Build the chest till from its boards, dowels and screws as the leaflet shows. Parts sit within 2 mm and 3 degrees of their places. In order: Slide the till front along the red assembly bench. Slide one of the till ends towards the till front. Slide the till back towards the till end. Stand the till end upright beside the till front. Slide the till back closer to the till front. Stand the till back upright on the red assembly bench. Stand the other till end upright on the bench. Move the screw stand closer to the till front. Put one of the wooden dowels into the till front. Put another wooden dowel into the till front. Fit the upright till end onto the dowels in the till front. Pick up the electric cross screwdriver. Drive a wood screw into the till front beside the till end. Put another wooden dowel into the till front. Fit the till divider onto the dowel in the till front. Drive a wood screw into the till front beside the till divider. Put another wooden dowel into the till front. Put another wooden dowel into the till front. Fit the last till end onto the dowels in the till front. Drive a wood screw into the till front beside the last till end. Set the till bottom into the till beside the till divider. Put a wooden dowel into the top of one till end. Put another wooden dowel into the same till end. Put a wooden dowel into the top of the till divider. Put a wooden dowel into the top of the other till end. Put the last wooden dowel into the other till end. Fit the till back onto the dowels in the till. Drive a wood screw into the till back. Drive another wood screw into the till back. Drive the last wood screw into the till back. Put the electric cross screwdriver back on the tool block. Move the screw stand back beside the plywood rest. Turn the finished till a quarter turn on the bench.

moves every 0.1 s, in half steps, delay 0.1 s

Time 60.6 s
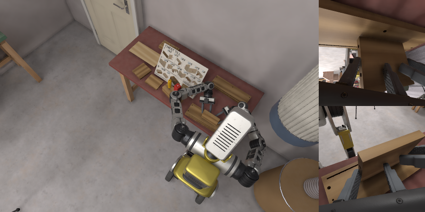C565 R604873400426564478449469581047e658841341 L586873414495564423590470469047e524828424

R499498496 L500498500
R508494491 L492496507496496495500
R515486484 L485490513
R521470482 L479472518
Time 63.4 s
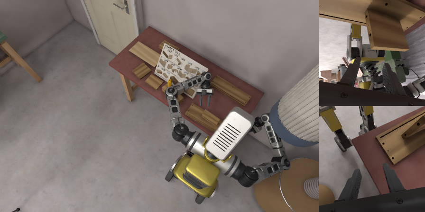C565 R650868375455589494446478581045e685833308 L579850419498563422589466470045e517817426

R549520477503502485500 L521516509512520474505
R525512489502500490500 L534528515519532457500
R509504498 L545534519525542444500
L550534521528548441500
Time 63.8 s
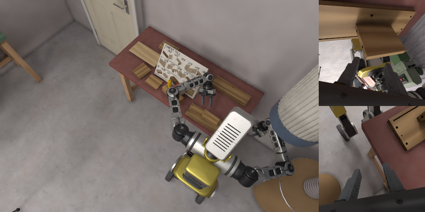C565 R657871372462592496445481581045e687832304 L585855421501571430571450450050e520818426

L551532522531552444500
L549532526534554447500e518502500
L549530529535556449500
L550526531536560453500
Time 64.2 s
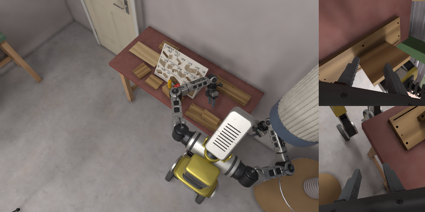C565 R657870372462592496445481581045e687832304 L597863427510586449513448415050e526820426

L549522532538560459500
L550518533540562460500
L548514535541564465500
L547512536542566469500
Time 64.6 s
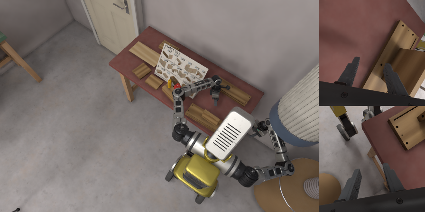C565 R657871372462592496445481581045e687832304 L607867434517593467465475410050e530821426

L545508537543566473500e521492500
L545506540545566479500e524488500
L545504540547566484500e526492499
L544500539546568486500e523492499
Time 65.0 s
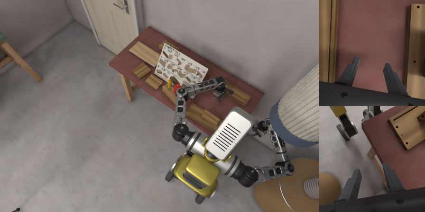C565 R657871372462592496445481581045e687832304 L618869444524597492419515443050e537820426

L542496540549568489500
L542494540549566495500
L541496538550566499500
L540508537551566504500
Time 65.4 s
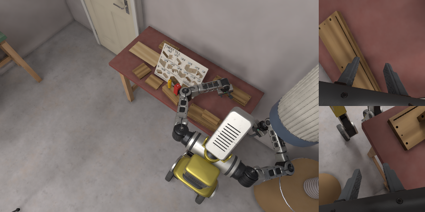C565 R657870372462592496445481581045e687832304 L627868452529595511405530492050e541818426

L538522538552564508500
L537536537552562511500
L534542534550558515500
L528534526539544514500
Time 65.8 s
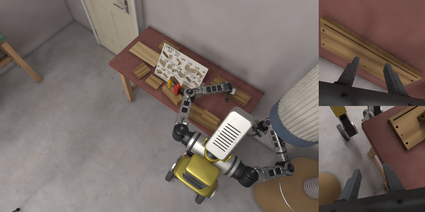C565 R657870372462592496445481581045e687832304 L635873460533589532413515548050e547819424

L517522517526528509500
L507512508514514504500
L501506502
hold
